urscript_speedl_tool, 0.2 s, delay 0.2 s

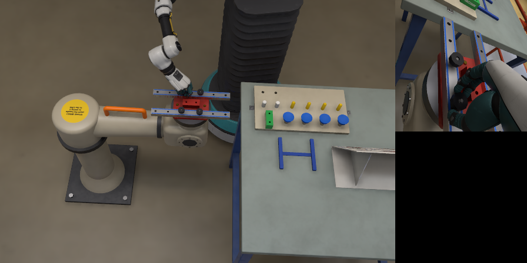R -32 1615 1075, -1 100 0, 86 0 -51, 28, tips 17 26 124, 24 69 125, 5 69 124, -10 43 56, -22 42 51. Base. Camera 2524, 2 88 47, 100 -2 0

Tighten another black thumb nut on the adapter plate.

speedl(in_tool([0.001, 0.002, -0.001, 0.00, 0.00, -1.55]), a=5)
rq_move(193)
set_thumb([-0.011, 0.009, 0.000])
set_index([0.000, -0.020, 0.001])
set_middle([0.004, 0.001, 0.007])
set_ring([0.000, -0.016, 0.050])
set_little([0.004, -0.015, 0.045])
set_base([0.000, 0.000, 0.00])
